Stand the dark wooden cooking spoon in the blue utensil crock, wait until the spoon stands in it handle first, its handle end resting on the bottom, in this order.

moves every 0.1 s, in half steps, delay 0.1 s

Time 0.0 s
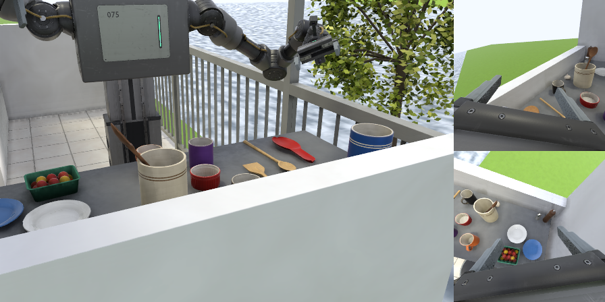C523 R373518480533576443442469425110e292467541 L568552546483514402411540521110e550577656

hold
L497504491502500499500
L491508474
L481516447506502498500
L472524423509504497500
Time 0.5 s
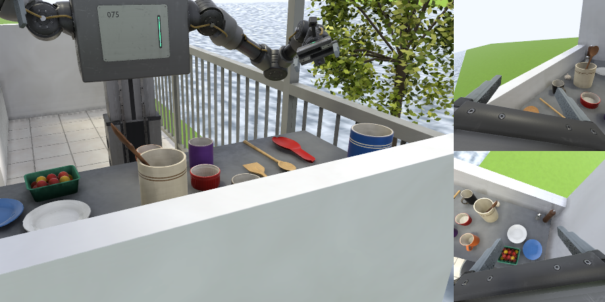C523 R373518480533575443442469425110e292467541 L567553543483515403411541522110e551577655

L465530408511504496500
L459534402514502497500
L454534402514504497500
L449532406513504495494e540478417
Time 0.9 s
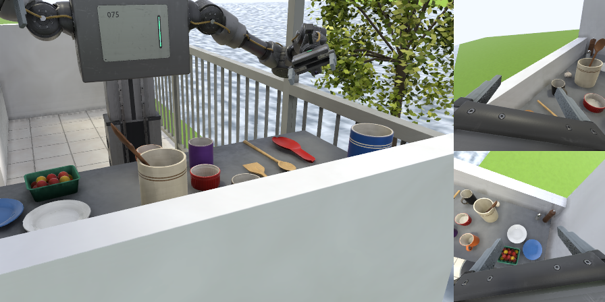C523 R373518480532576443442469425110e292467541 L560560524481524405413540528110e560572645

L445532407513504495500e531492404
L440530411515504495488e521504393
L435530413516504496500
L430530417516504496495
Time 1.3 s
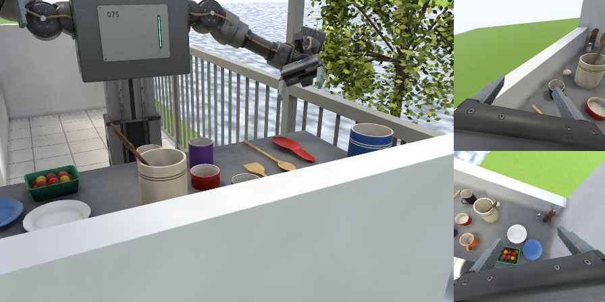C523 R373518480532575443442468425110e292467541 L548566504479534408415540534098e567570626

L423530421515504495500
L419528427515504495495
L412526432515506495500
L407524438518506496495
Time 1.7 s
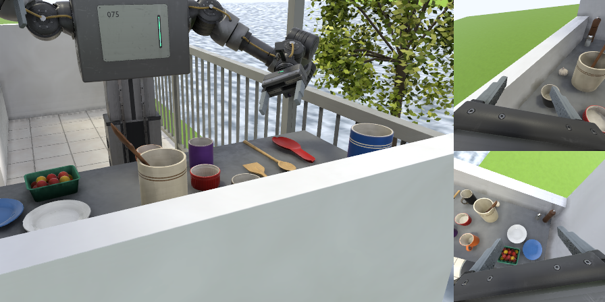C523 R373518480532576443442469425110e292467541 L532573488478545413417538541088e565573601

L404522445518504496500
L400520451515504495495e468484393
L396518459515504495500e475464401
L395516468516504496494e476448404
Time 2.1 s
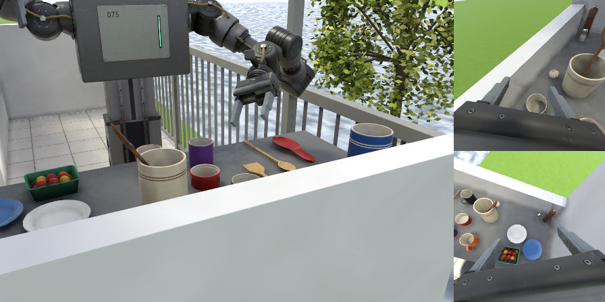C523 R373518480532576443442469425110e292467541 L512577477476555420420536548078e559572577

L393514475516506496500e476438409
L391514480516506496495e469430407
L388512485515504495500e462420405
L388512491515504495500e454412408
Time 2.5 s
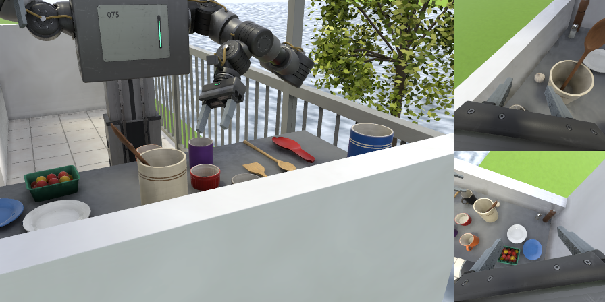C523 R373518480532576443442469425110e292467541 L489581471475564427423532555067e553560558

L389508498516504496500e443412412
L389506504514504497500e432420418
L392506507514504497500e424426425
L400504511511504496500e421426435
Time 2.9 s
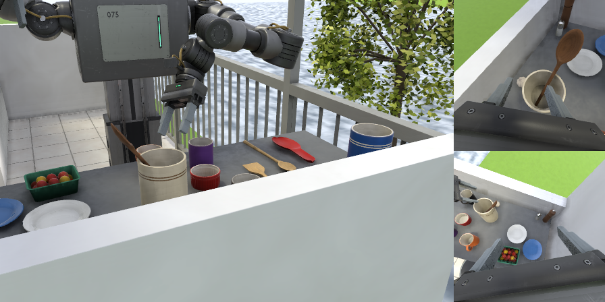C523 R373518480532576443442469425110e292467541 L465582471475572435425529560067e541543539

L418502508509504497500e429442451
L441502508508504497500e448466468
L468500505
L488500502
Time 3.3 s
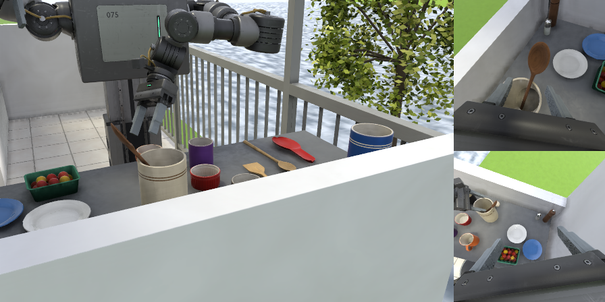C523 R373518480533576443442469425110e292467541 L450583472476576440427527563067e527531528

hold
hold
hold
L495512493
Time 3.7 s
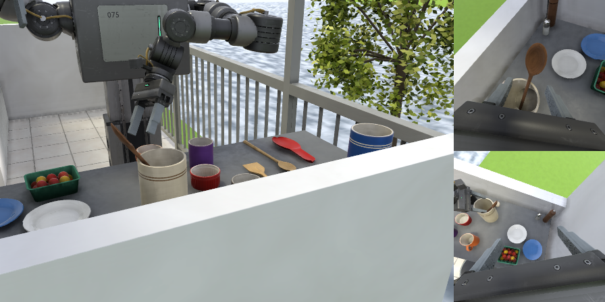C523 R373518480533576443442469425110e292467541 L449583472475576440428527564067e525530527

L492526484
L487544471502500499500
L483550464
L481552464
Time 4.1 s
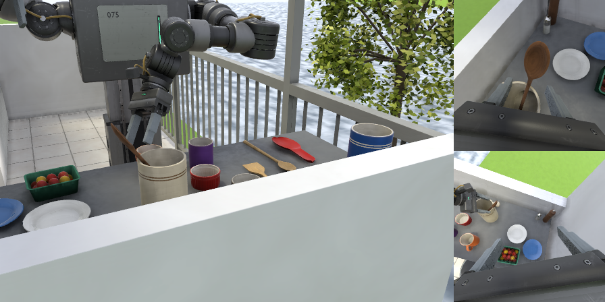C523 R373518480533576443442469425110e292467541 L447589468476577441428526564067e523534527

L485544469
L490532478
L493520486
L498510494
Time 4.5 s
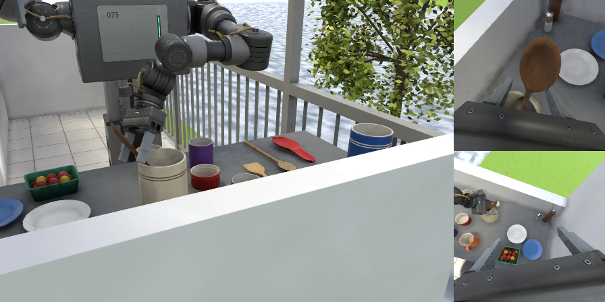C523 R373518480533576443442469425110e292467541 L444598462476577441428526564067e519541526

hold
L500500500
L500500500500500500460
L500500500500500500460
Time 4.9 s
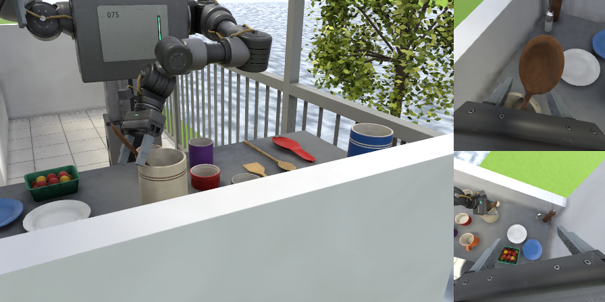C523 R373518480533576443442469425110e292467541 L444599462476577441428526564067e519542526

L500500500500500500460
L500500500500500500460
L500500500500500500466
hold
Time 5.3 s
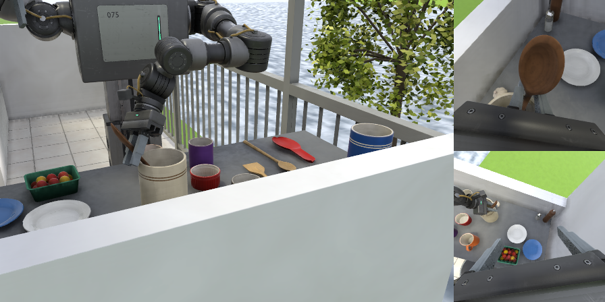C523 R373518480533576443442469425110e292467541 L444599462476577441428526564013e518542526

hold
hold
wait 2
L497486499
L495470498
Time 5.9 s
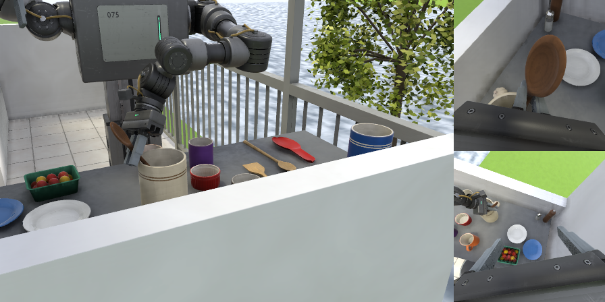C523 R373518480533576443442469425110e292467541 L444599462476577441428526564010e519542526

L490446497
L486428497
L485406493
L484394491
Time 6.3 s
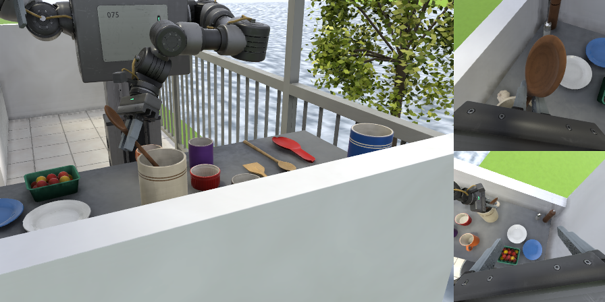C523 R373518480533576443442469425110e292467541 L442587461476577441428526564010e517535524

L481384490e471400491
L484386491e477390500
L509392497500496500500e497386514
L540406505500490500500e518400526
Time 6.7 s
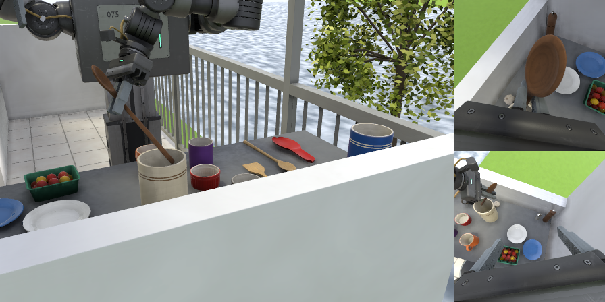C523 R373518480533576443442469425110e292467541 L438563459476577441428526564010e512516522

L579438512501484502500e547424536
L607472519501480502500e571454543
L619492523500480500500e581468547
L619500523500480500500e578472551
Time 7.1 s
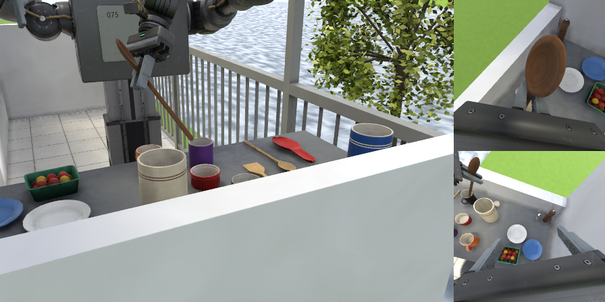C523 R373518480533575443442469425110e292467541 L456552462482577438420526555010e520499529

L617502524500480500500
L616502526500478500500
L618500526500478500500
L620500525500478500500
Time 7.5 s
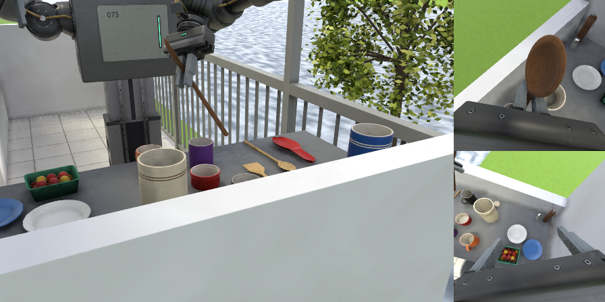C523 R373518480533576443442469425110e292467541 L480552467492576436413526542010e536496540

L621502524500480500500e563502558
L620502525500480500500e557488564
L617500524500480500500e552486566
L615500525500478500500
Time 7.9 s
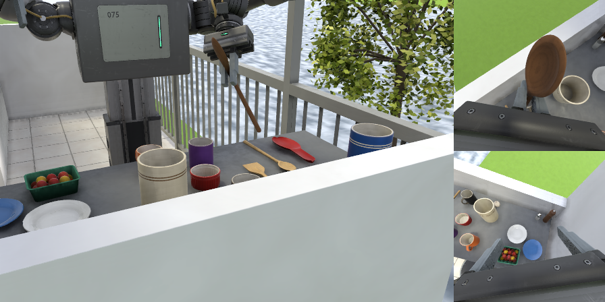C523 R373518480533576443442469425110e292467541 L505553472501576435408525528010e550496552

L615502525500478500500
L618502526500480500500
L618502526500480500500
L618502526500478500500
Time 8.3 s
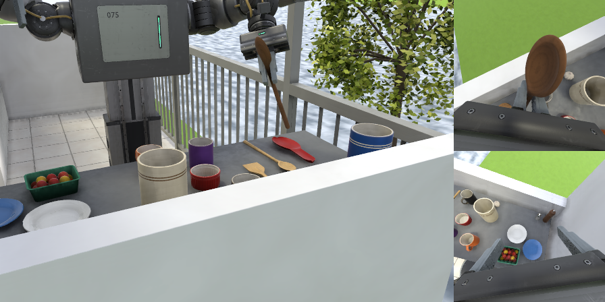C523 R373518480533576443442469425110e292468541 L529553477510576436404525515010e561498565

L618502526500478500500e530510555
L618500526499478498500
L616498526499480498500
L616500526500480500500
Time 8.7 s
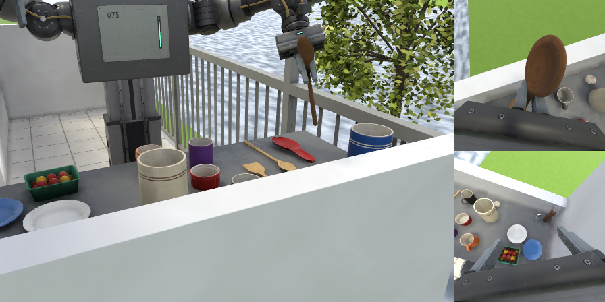C523 R373518480533576443442469425110e292468541 L554553482520576438403525499010e567501577

L618502526500478500500
L618502528500478500500
L618502528500478500500e512508534
L616500526498478501500e509506526
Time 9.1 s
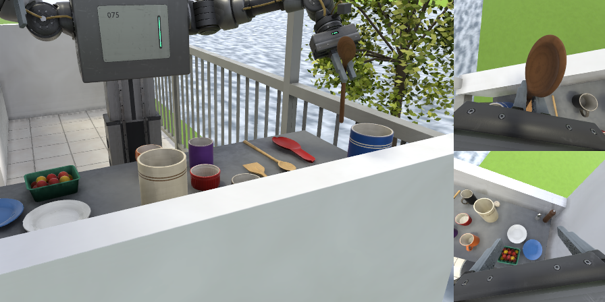C523 R373518480533576443442469425110e292468541 L579554488529576442404525485010e572505586

L609498525497480499500e507506521
L600500524499482498500e505506513
L579500518499486498500
L553500511500490500500
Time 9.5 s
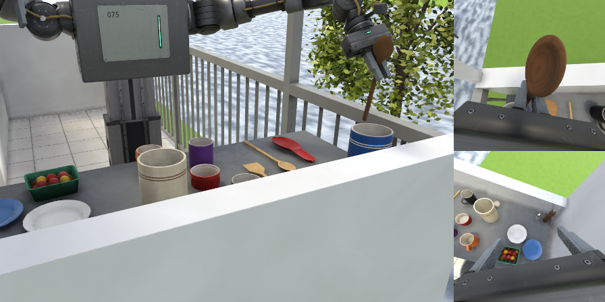C523 R373518480533575443442469425110e292467541 L601554493536576446407524472010e573506590

L525500506
hold
L500498500
hold
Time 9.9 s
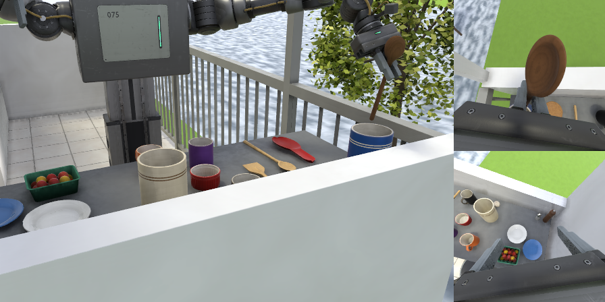C523 R373518480533576443442469425110e292467541 L606554494538576447408524469010e573506591

hold
L501516504
L500536506
L504564511500498500500
L505582515
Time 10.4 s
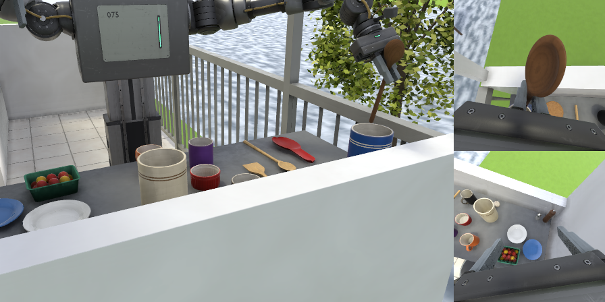C523 R373518480533576443442469425110e292467541 L606557495538576448408525469010e574508592

L507592519501500502500
L507592519501500502500
L504588518
L504582516501500502500
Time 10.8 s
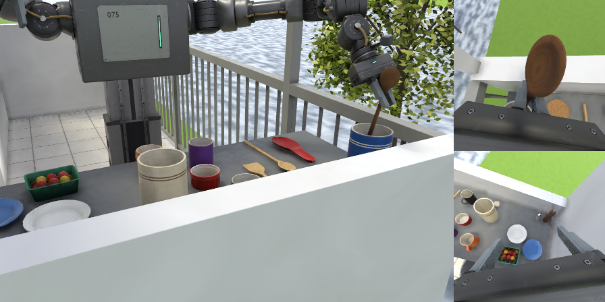C523 R373518480533576443442469425110e292467541 L607575498538577448408524468010e576517595

L503570514e504524505
L504560511
L502550510498498501500
L502542510
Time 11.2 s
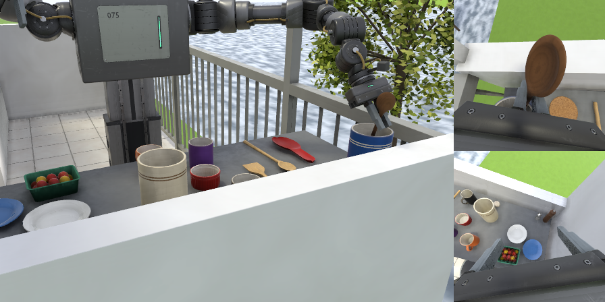C523 R373518480533576443442469425110e292468541 L608591501537577449408523468010e577523597

L503532508
L501522504
L501510502
hold
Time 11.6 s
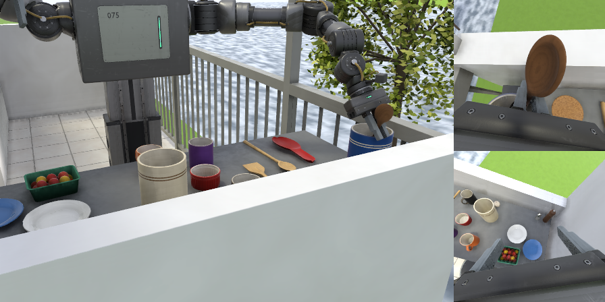C523 R373518480533576443442469425110e292468541 L609598502538577449408523467010e577526597

L500500500501500502500
hold
hold
L499498498500500500540
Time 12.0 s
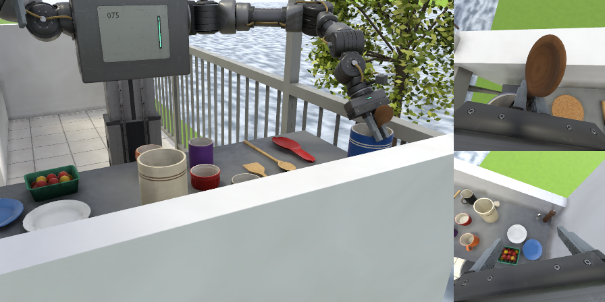C523 R373518480533576443442469425110e292468541 L609598502537578449408522467010e577526597

L499498498500500500540
L499500498500500500540
L498500501500500500540
L499500503500500500533
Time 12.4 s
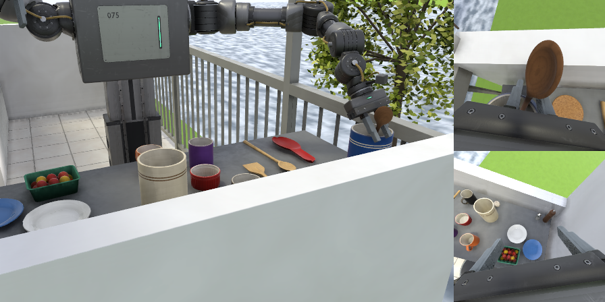C523 R373518480533576443442469425110e292468541 L609598502537578449408522467033e577526597

L501500502
hold
hold
L497494503
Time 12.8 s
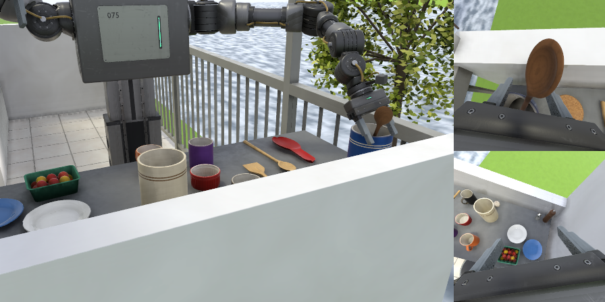C523 R373518480533576443442469425110e292468541 L609598502537578449408522467066e577526597

L494486506
L487474517
L482462528
L475446537
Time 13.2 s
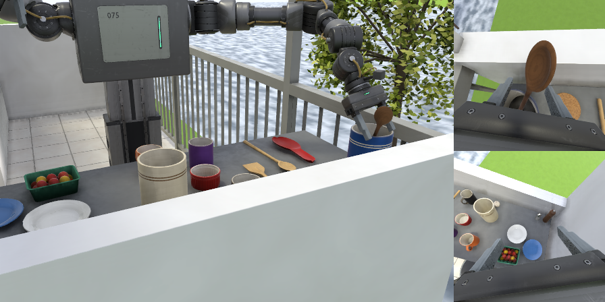C523 R373518480533576443442469425110e292468541 L607595505537578449408522467066e577525600

L469434543
L466428546
L466430546
L471440538
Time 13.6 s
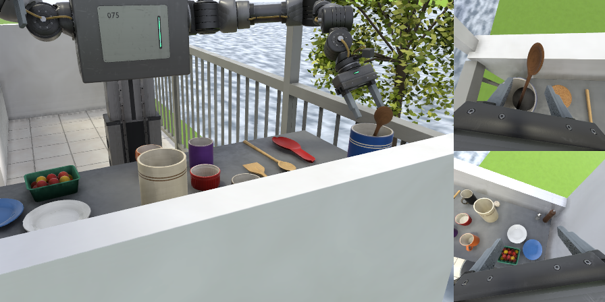C523 R373518480533576443442469425110e292468541 L600581514537577448408522467066e578521609

L480458528
L489476517
hold
L498498501
